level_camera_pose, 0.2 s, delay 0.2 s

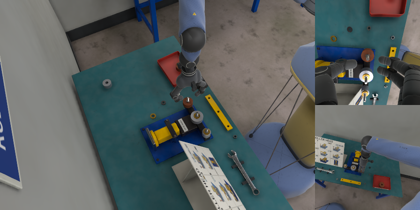R 56 1037 655, 0 100 -1, 91 0 41, 53, tips 0 -38 162, 15 37 163, -15 37 164. Base. Camera 1182, -7 86 51, 100 8 0
R514759414500600499591500541053t500500500i500500500m500500500 B500500500

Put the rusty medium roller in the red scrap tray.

R514761414500600500591500541053
